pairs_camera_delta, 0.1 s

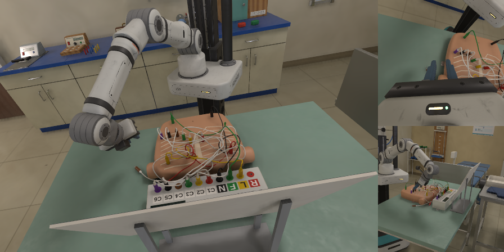R -193 40 699, 16 15 98, 88 -47 -7, 24. Base. Camera 1374, -14 -78 -62

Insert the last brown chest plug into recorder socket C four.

position x=-1 y=+34 z=+1 rotation rx=+5.0 ry=-5.5 rz=+14.0 | base forward=+0 left=+0 turn_left=+0.0
